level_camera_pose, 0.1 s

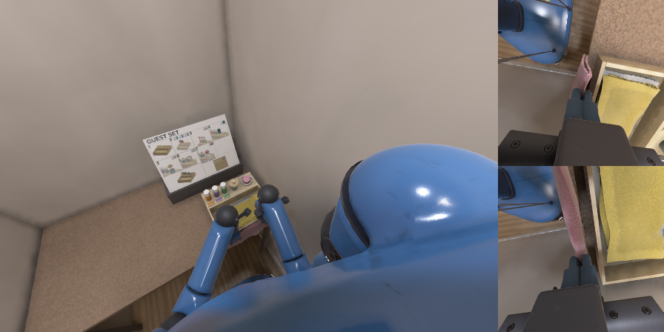R 68 774 315, 0 100 0, -49 0 87, 6. L -74 774 234, -1 100 0, -50 -1 87, 4. Base. Camera 911, 0 77 63, 100 0 0
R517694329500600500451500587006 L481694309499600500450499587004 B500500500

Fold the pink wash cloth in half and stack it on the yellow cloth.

R520696335500600500451500587007 L484696315500600500451500587002
